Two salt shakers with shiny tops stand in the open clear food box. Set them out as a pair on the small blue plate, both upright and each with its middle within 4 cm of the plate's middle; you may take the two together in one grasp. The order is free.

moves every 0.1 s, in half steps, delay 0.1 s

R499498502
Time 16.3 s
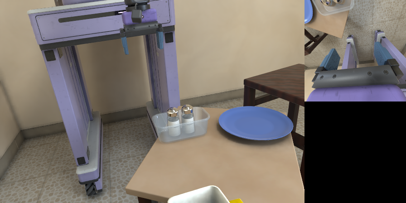C524 R489536429500600501402500481094e484382436

R508504489
R524512470
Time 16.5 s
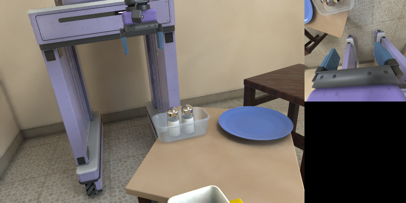C524 R489536428500600501402500481094e484382436

R539524452
R551536436
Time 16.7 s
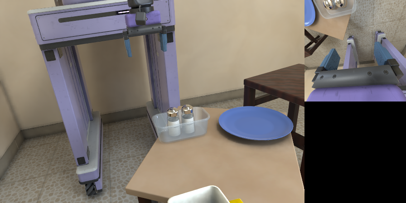C524 R493538424500600501402500481094e485384435

R556548429
R554556431498502499500
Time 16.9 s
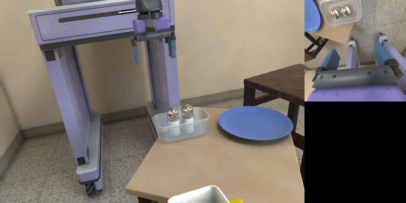C524 R500545414500600501402500481094e489392432

R549566439
R542578449
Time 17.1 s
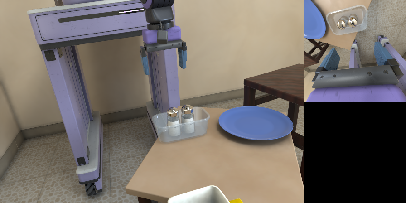C524 R504550409500600501402500482094e490396431

R528576464
R513562482
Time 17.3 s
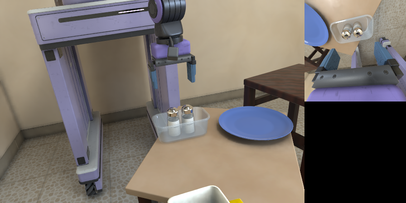C524 R509561403500600501402500482094e494410427

R505540493
hold
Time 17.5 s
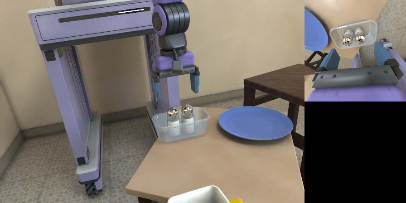C524 R510566402500600501402500482094e495415425

hold
hold
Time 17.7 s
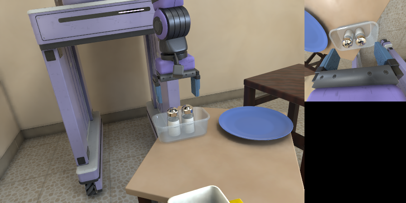C524 R510566402500600501402500482094e495416425

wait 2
R499496502
hold
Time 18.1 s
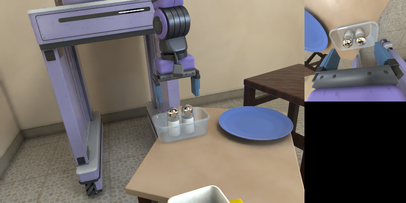C524 R510566402500600500402500482094e495415425

hold
R500502503
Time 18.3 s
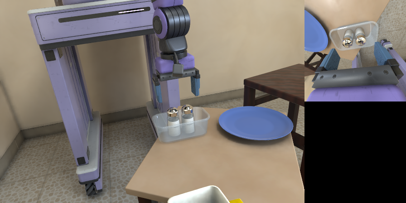C524 R510566402500600500402500482094e495415425

R503518502500502500500
R504538501
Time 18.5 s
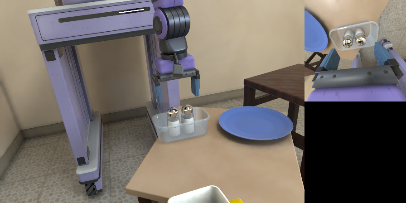C524 R510568402500600501402500483094e495417425

R503556500
R502568501
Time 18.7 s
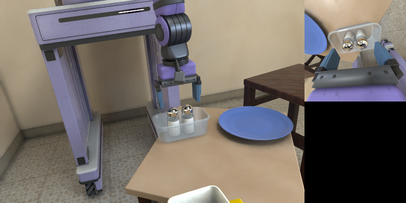C524 R510572402500600501401500483094e496419425

R502558501
R499540502
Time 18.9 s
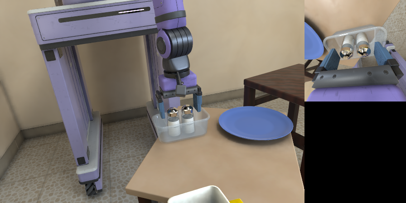C524 R511580402500600501401500483094e497427423

R499526502
R499512502498500499460
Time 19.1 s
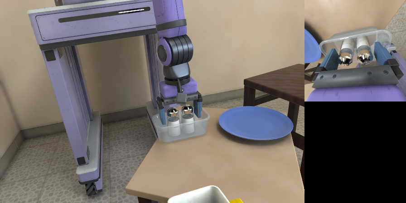C524 R511584402500600501401500483094e497433423

R499502502497500500460
R500496500499500502460
